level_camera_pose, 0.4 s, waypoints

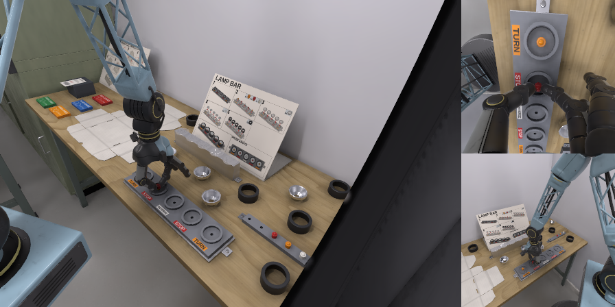R -217 584 644, 0 100 1, 68 -1 73, 10, tips 0 -18 176, 30 95 176, 0 15 178, -30 100 175. Camera 1487, 2 58 82, 100 -4 0
R446646411500600501568499573010t500500500i500500500m500500500r500500500

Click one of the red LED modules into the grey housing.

R446647411502600502568497573000t500522490i500501499m500470485r500497501
